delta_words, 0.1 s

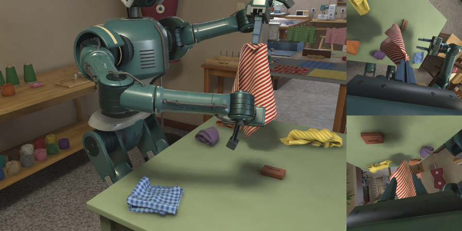R 208 369 914, 25 52 82, -96 2 28, 41. L 264 158 1091, -18 93 -33, -36 -37 -85, 2. Base. Camera 1362, -1 35 94, 100 2 0

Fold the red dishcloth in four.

L right 0 open 2 B500500500
